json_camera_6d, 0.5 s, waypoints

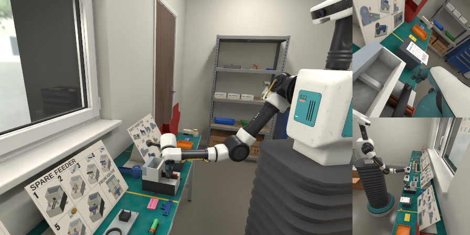R -32 270 1040, -4 96 29, 24 -28 93, 96, tips 15 -12 123, 23 106 124, 7 106 125, -10 41 66, -22 39 60. Base. Camera 1424, 4 -96 -27
{"arm": {"position": [-0.032, 0.270, 1.040], "rotation": [-0.969, -0.104, 0.222, 0.243, -0.276, 0.930], "gripper": 0.096, "thumb": [0.015, -0.012, 0.123], "index": [0.023, 0.106, 0.124], "middle": [0.007, 0.106, 0.125], "ring": [-0.010, 0.041, 0.066], "little": [-0.022, 0.039, 0.060]}, "base": [0.000, 0.000, 0.000]}

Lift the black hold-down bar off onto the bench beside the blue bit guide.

{"arm": {"position": [-0.033, 0.292, 1.047], "rotation": [-0.970, -0.106, 0.217, 0.238, -0.276, 0.931], "gripper": 0.096, "thumb": [0.015, -0.013, 0.123], "index": [0.023, 0.106, 0.124], "middle": [0.007, 0.106, 0.125], "ring": [-0.010, 0.041, 0.066], "little": [-0.022, 0.039, 0.060]}, "base": [0.000, 0.000, 0.000]}
